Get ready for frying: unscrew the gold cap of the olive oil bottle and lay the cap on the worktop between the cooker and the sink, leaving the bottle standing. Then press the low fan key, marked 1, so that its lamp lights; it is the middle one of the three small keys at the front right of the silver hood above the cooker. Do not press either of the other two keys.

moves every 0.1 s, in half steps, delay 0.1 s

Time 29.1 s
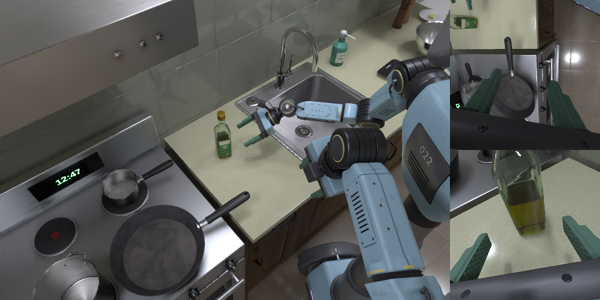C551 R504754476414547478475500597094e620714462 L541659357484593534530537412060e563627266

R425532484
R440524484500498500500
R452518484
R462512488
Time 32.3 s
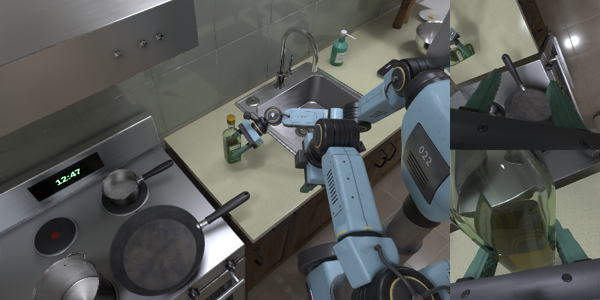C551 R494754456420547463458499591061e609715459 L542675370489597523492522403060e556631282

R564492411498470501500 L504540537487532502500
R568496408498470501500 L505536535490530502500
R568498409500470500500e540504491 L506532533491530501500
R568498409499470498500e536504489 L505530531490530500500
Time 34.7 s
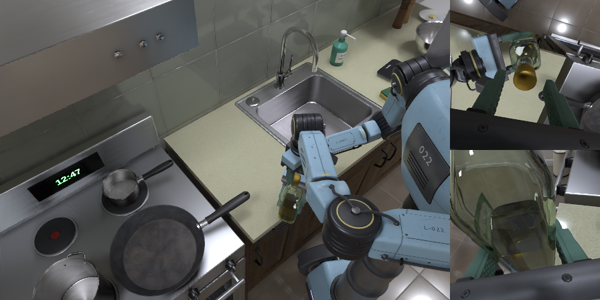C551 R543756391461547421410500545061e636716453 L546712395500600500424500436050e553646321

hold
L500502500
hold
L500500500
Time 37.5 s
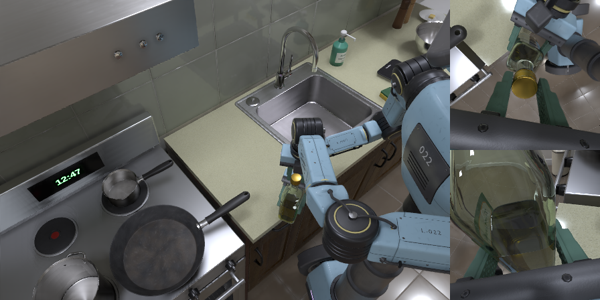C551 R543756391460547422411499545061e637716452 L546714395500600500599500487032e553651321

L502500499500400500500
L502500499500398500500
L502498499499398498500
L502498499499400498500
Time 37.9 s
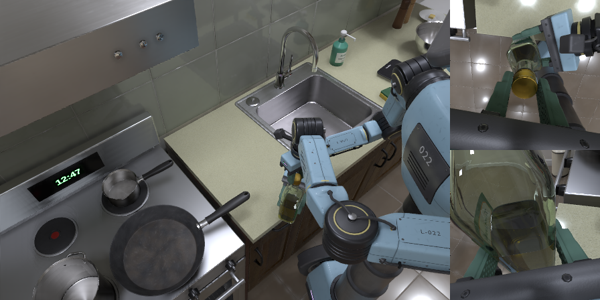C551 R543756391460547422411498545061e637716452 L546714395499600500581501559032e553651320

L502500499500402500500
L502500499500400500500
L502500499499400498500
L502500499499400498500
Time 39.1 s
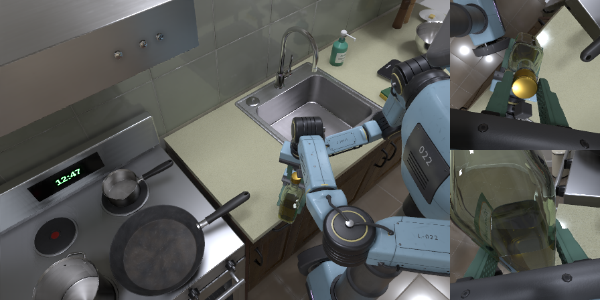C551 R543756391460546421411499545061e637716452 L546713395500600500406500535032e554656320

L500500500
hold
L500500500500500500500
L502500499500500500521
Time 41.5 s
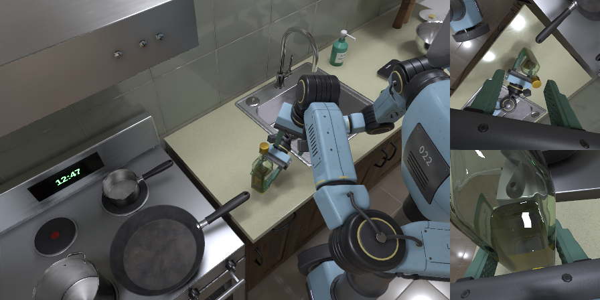C551 R518754423439547436427500569061e626716458 L534665386485598516410480538053e552633307

R432496592500530500500 L479462488509510513500
R434500590501530502500 L478462486509510513500
R434502590501530502500 L475462486510510515500
R436504589500532500500 L474460484510510515500
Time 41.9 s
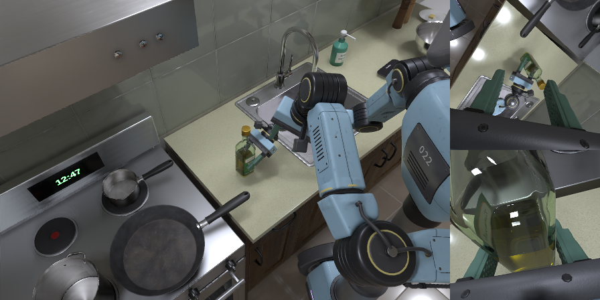C551 R503754443427547451444500583061e618715459 L529657384477594525415468543053e552630301

R436506589500532500500e448498495 L470454482513510518500
R439510587500532500500e445496492 L467450481513512522500
R445516578502528499500e445494492 L461446479513514525500
R454522564503522500500e449492494 L457444477514514527500
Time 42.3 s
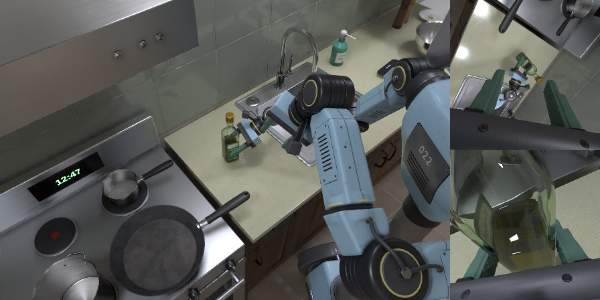C551 R489756463417547469465501594061e606714459 L522646380466587536425452546053e553628293

R470524541501514502500 L458446478514512527500
R484520523 L461448479512512528500
R495516511 L461450479512512528500
R498512504 L463456482511510526500
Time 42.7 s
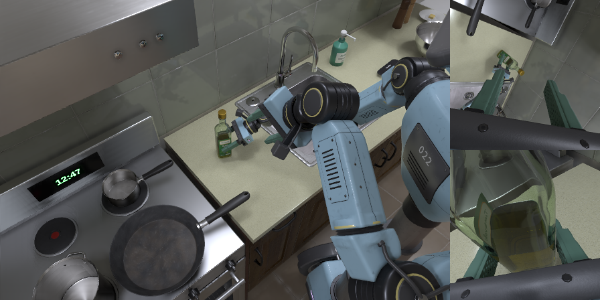C551 R483761471415547476473500596061e597713458 L512634375453574548442433547053e555628285

R500508500 L470464485508508521500
L479476491506504515500
L489488495
hold
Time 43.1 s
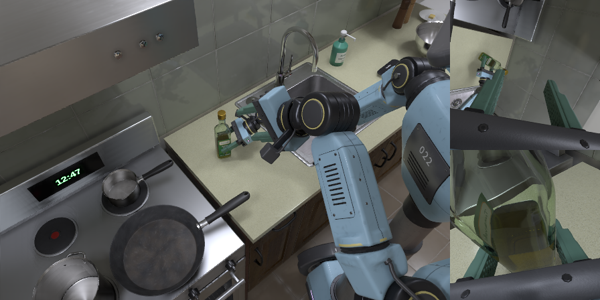C551 R483762471415546476473500596061e595712457 L506627372446564554455423545053e556629280

hold
hold
R500498500500500500500
hold
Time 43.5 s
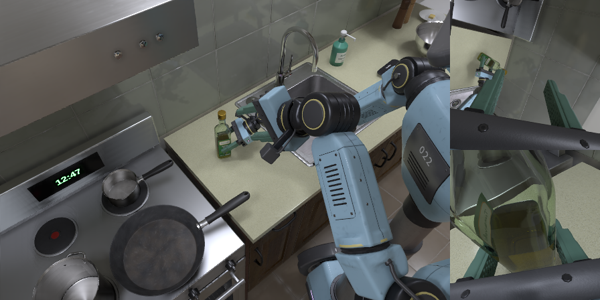C551 R483762471415546476473500596061e595712457 L506627372446564554454423545053e556629280

hold
hold
R500498500
hold
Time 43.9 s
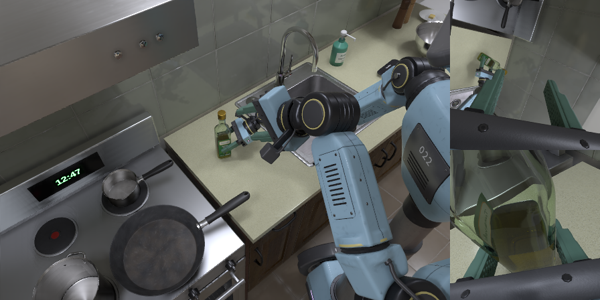C551 R483762471415547476473500596061e595712457 L506627372446564554454423545053e556629280

hold
hold
R500500500500500500529 L500500500500502500539
hold
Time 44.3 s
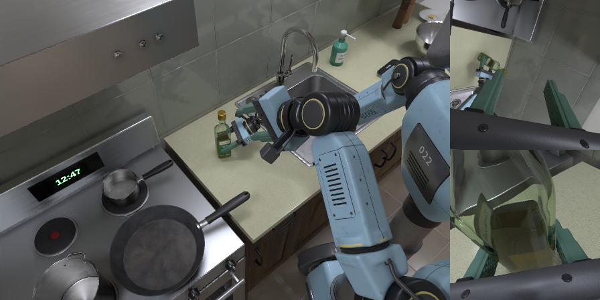C551 R483762471415547476473500596064e595712457 L506627372446564554455423545053e556629280

L500500500500500500500
hold
hold
hold
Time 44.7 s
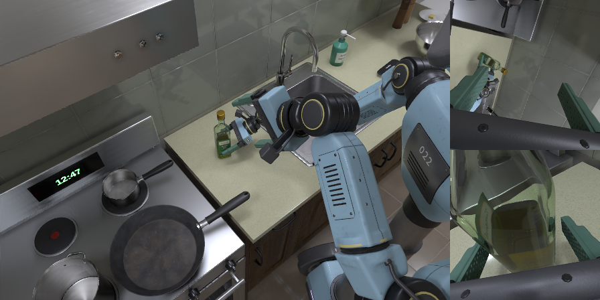C551 R483762471415547476473500596090e595712457 L506627372446564555455423545092e556629280

hold
hold
hold
hold
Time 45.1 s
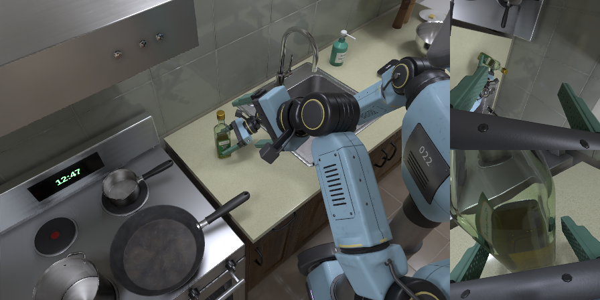C551 R483762471415547476473500596090e595712457 L506627372446564555455423545092e556629280

hold
R506496501 L493492497501502504500
R512490504 L485482493502502510500
R520476508 L472470488507504520500
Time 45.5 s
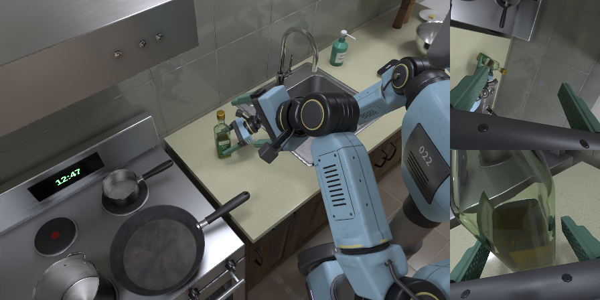C551 R484761472415547476473500596090e596712458 L505626372445563555457422545092e556629280

R529462509 L462460485508508526500
R531452510500498497500 L456452482509508530500
R529446509501496494500 L453446482510506532500
R526442509503494493500 L450446484509506533500
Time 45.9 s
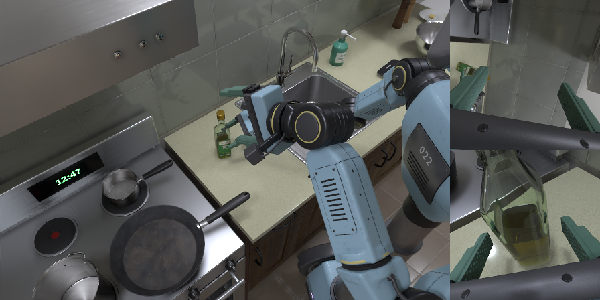C551 R490753474416548476473500596090e605712462 L497617369437547562476412542092e557631277

R523438508503494493500e526484533 L448446485509504533500
R519432509503492493500e519480533 L446444486510502535500
R516428509503492490500e510474539 L446444486508502536500
R513422508503490490500 L441442490507502534500
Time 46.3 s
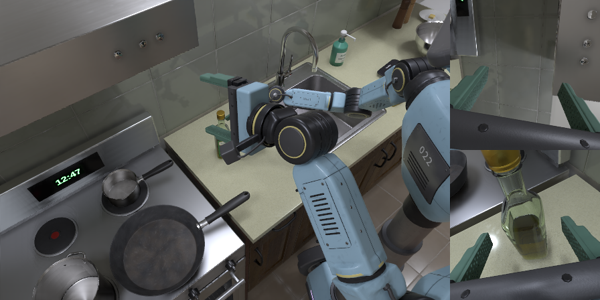C551 R495738475420553473468499595090e611708470 L485604366430525566500407536092e557633276

R509416506503490490500 L438438492507500534500
R503412505503490490500 L436434499509498533500
R498412501503490490500 L436436503507498531500
R494426499501492492500 L447446505504498524500
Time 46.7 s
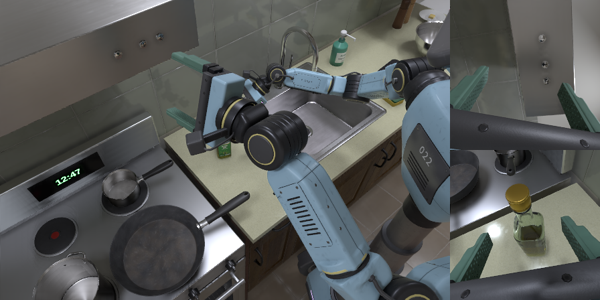C551 R497720477426560469461500592090e611700480 L472591365426503567524408531092e555632282

R493446500501496494500 L462460505503498515500
R497470500 L481478504503498508500
R499490498 L494494502
hold
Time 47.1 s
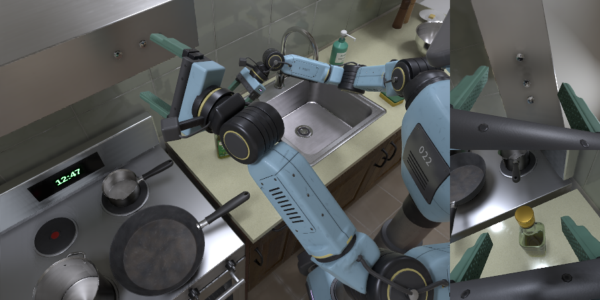C551 R496710476429563467458500591090e607694486 L465583366425494566533410529092e554629290

hold
R485512493500500500462e485508489
R471522486 L500500500
R463526482
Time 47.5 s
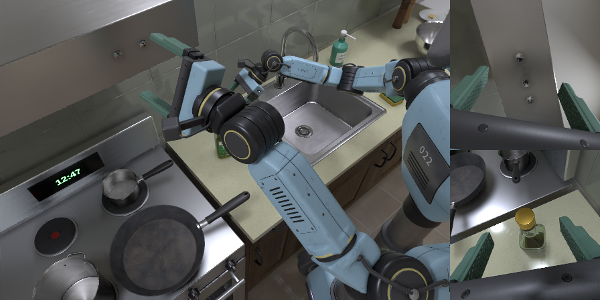C551 R493711475429563467458500591079e605694485 L465583366425494566533410529092e554629290

R460526482
R467524484
R476520490
R487510495
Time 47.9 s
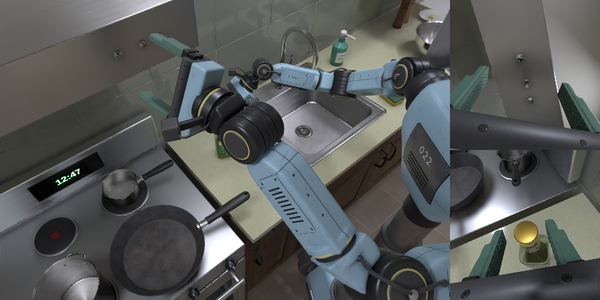C551 R486717472429563467458500591052e598696481 L465583365425494566533410529092e554629290

hold
hold
hold
R500500500500500500460
R500500500500500500460
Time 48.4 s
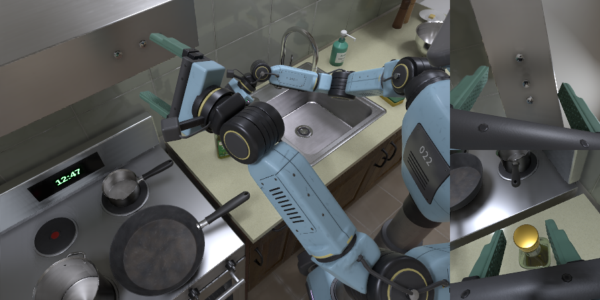C551 R485718471429563467458500591052e597696480 L465583365425494566533410529092e554629290

R500500500500500500460
R500500500500500500468
hold
hold
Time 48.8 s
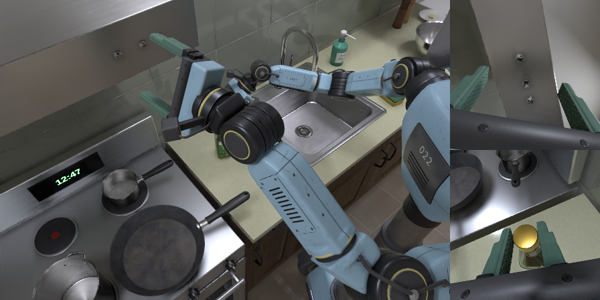C551 R484718471429563467458500591032e597696480 L465583365425494566533410529092e554629290

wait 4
R502492499
R502478499
R505462497
R508450490
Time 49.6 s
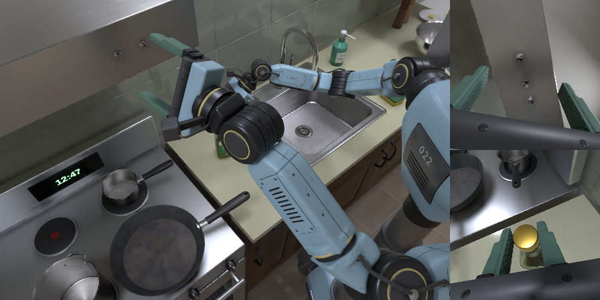C551 R485716471429563467458500591032e597696481 L465583365425494566533410529092e554629290

R522466472
R542500449e537522494
R550538438
R546568443500500500500
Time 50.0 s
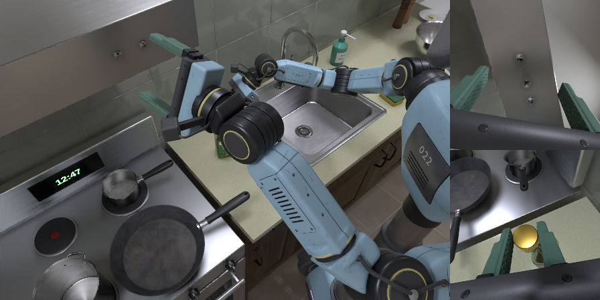C551 R490710465429563468459500591032e601696482 L465583365425494566533410529092e554629290

R538586454
R533596460
R527600466
R522602472500502500500
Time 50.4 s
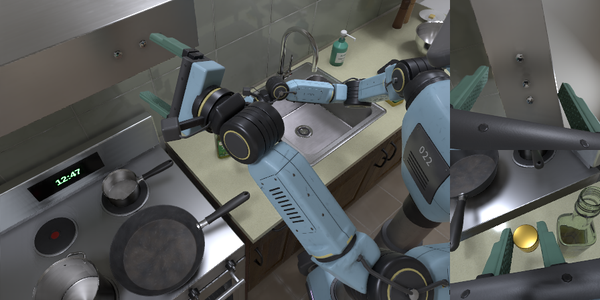C551 R499727454429563468459500591032e612704476 L465583365425494566533410529092e554629290

R518604477
R516606484
R512606489
R507604493e494520467
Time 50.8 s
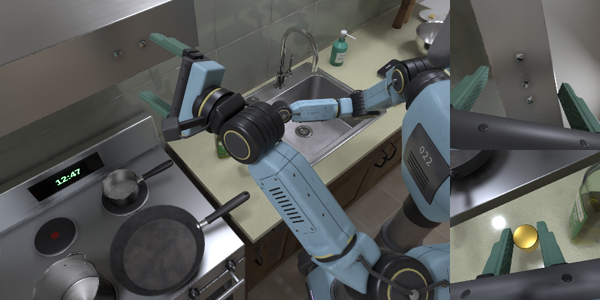C551 R503750449429562468459500591032e617710468 L465583365425494566533410529092e554629290

R503590498
R498570501
R500544503
R501518502
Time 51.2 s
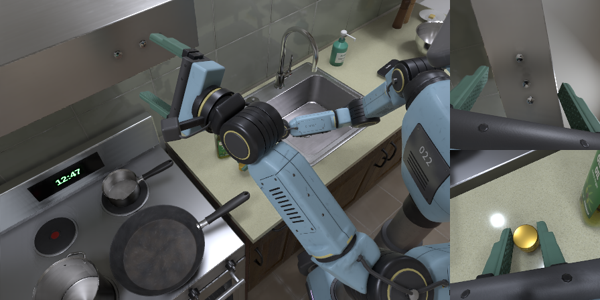C551 R504770448429562468459500591032e614713463 L465583365425494566533410529092e554629290

hold
hold
R500502500
R498506501
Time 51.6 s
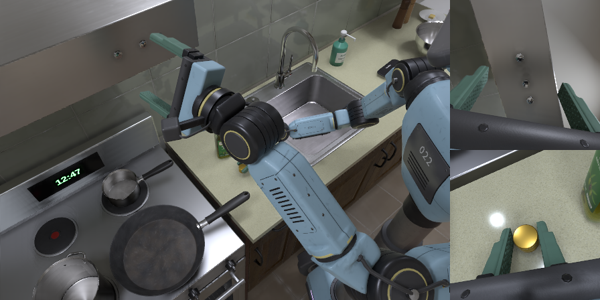C551 R504772448429563468459500591032e614714462 L465583365425494566533410529092e554629290

R497508500
R500510500
R500510500
R500510500
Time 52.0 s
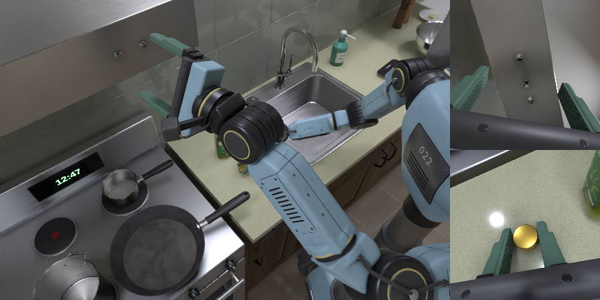C551 R503774448429562468460500591032e613714462 L465583365425494566533410529092e554629290

R502500499
hold
R498500501
hold
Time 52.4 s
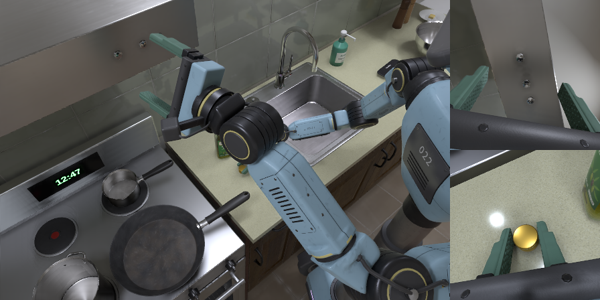C551 R503774448429563468460500591032e613714462 L464584366425494566533410529092e554629290

hold
hold
R500500500500500500523 L500500500500500500460
L500500500500500500460
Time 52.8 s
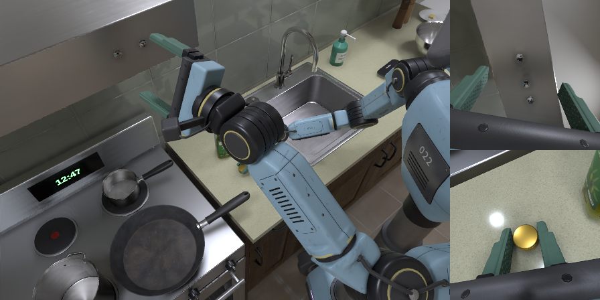C551 R503774448429563468459500591032e613714462 L465583365425494566533410529090e554629290

L500500500500500500460
L500500500500500500460
L500500500500500500460
L500500500500500500460
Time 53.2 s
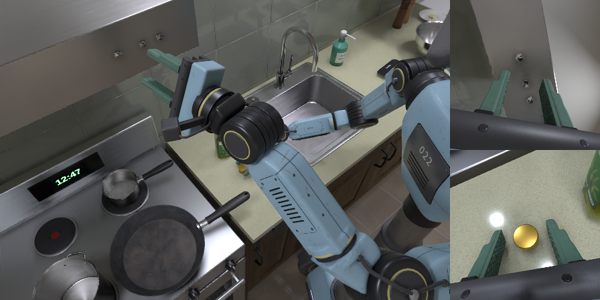C551 R504774448429563468459500591055e613714462 L465583365425494566533410529033e554629290

hold
hold
hold
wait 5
R504492502 L500500507
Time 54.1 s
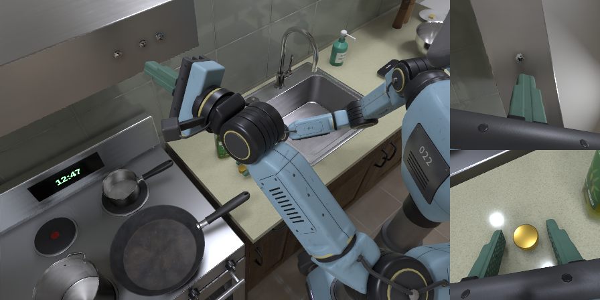C551 R504774448429563468459500591055e613714462 L465583365425494566533410529000e554629290

R511480505 L500500517
R521464509 L499500530
R532448514 L494502541
R537436518 L489502544
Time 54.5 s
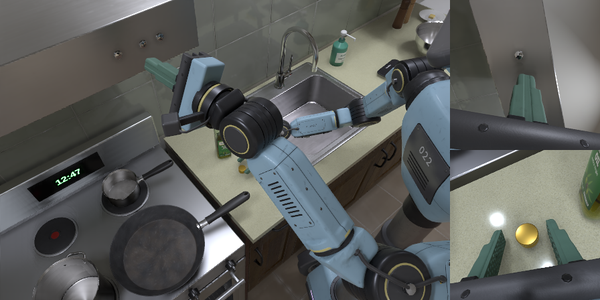C551 R506769449429563468460500591055e617713464 L464583369425494566533410529000e554628292

R539432517500500500500 L485502545
R535440515 L485500538
R527454510 L487500526
R515472507 L492500513
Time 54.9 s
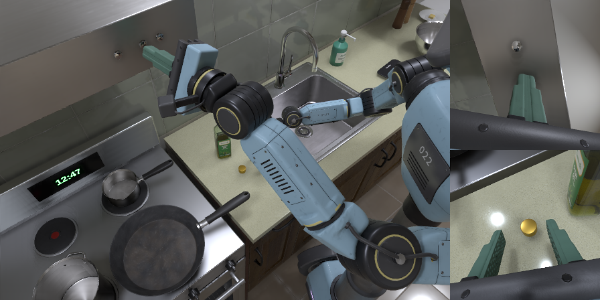C551 R514755453429563469460500592055e627708471 L462584378425494566533410529000e553626302

R504488502
L497500500
hold
hold
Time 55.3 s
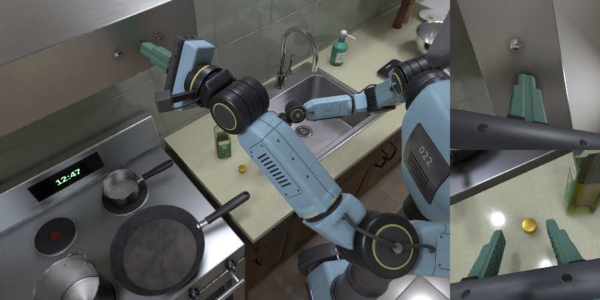C551 R516752454429563468460500591055e630706473 L461584380425494566533410529000e553625304

L498500501
L496500505
L495500506
L494500509
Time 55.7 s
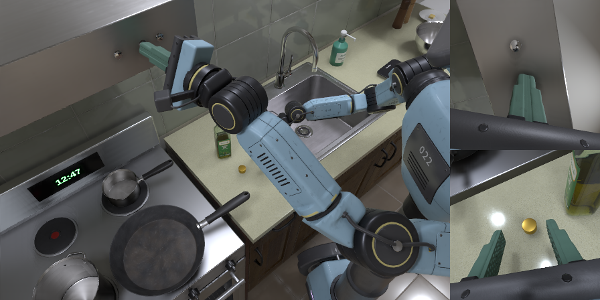C551 R516752454429563468460500591055e629706473 L460584380425494566533410529000e553625305

L494500509
L494500509
L494500509
L492500510
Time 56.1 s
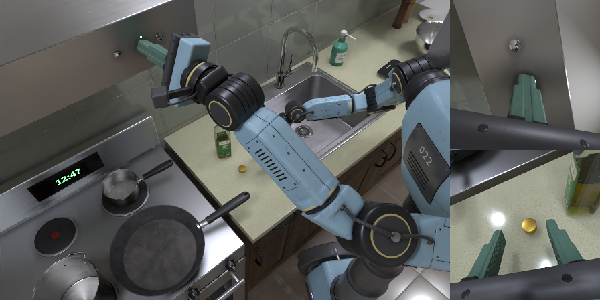C551 R516752454429563468460500591055e629706473 L459584382425494566533410529000e553624308

L490500514
L496502505
hold
hold
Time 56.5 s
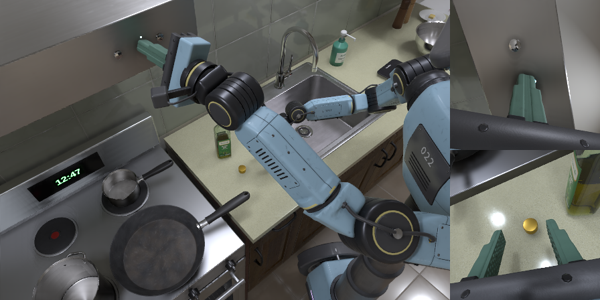C551 R516751454429563468460500591055e629706473 L459584382425494566533410529000e553624309

L496500505
hold
hold
L505500494
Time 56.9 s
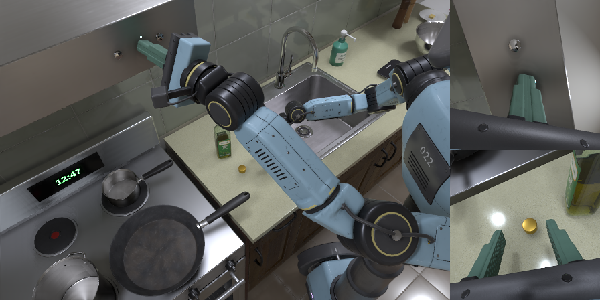C551 R516751454429563468460500591055e629706473 L459584382425494566533410529000e553624309

L515500480
L528500460
L538500446
L538500446
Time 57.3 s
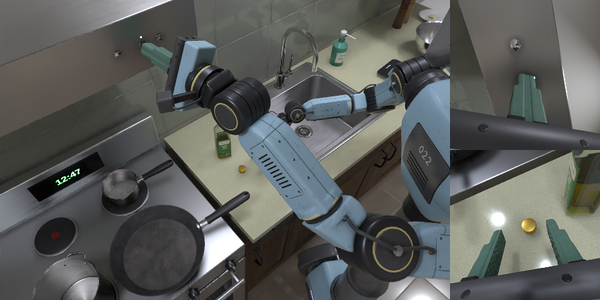C551 R516752454429563468460500591055e629706473 L462584378425494566533410529000e553626301

L533500457
L520500476
hold
hold
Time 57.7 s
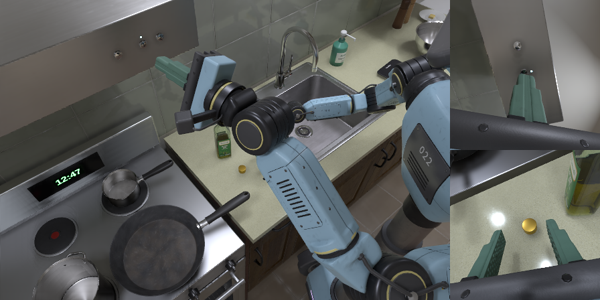C551 R516752454429563468460500591055e629706473 L469584369425494566533410529000e554630289

hold
hold
L511500485500500500540
L523500470500500500540
L528500460500500500540
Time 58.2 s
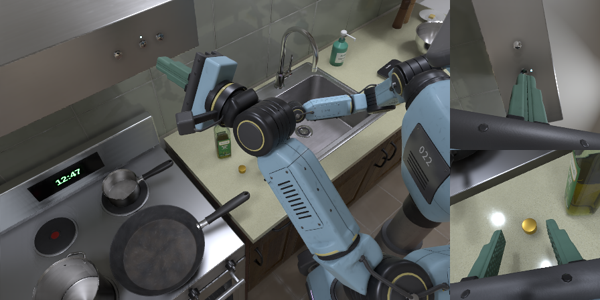C551 R516752454429563468460500591055e629706473 L470584368425494566533410529006e554630287

L526500464500500500540
L515500480500500500540
L504500495500500500540
L500500503500500500540
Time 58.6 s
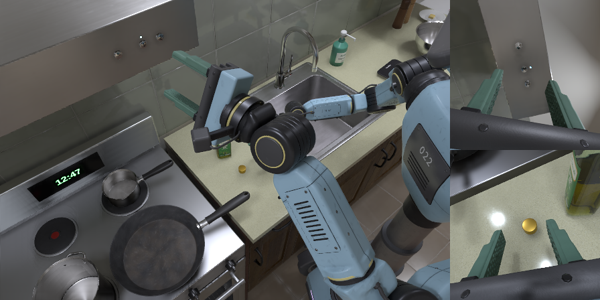C551 R516752454429563468460500591055e629706473 L475584360425494566533410529064e556633280

L500500503500500500532
hold
hold
L500500500
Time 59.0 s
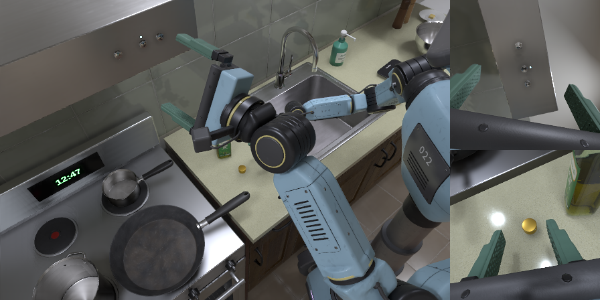C551 R516752454429563468460500591055e629706473 L475584361425494566533410529110e556633280

hold
hold
hold
hold
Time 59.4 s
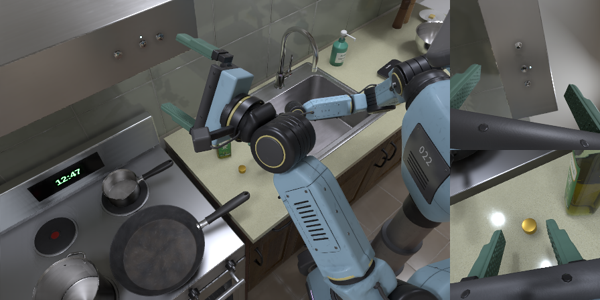C551 R516752454429563468460500591055e629706473 L475584361425494566533410529110e556633280

hold
hold
hold
hold
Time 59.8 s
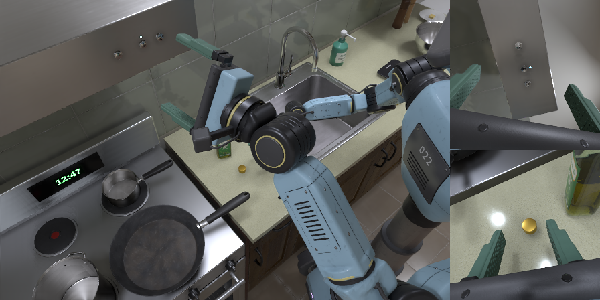C551 R516752454429563468460500591055e629706473 L475584361425494566533410529110e556633280

done
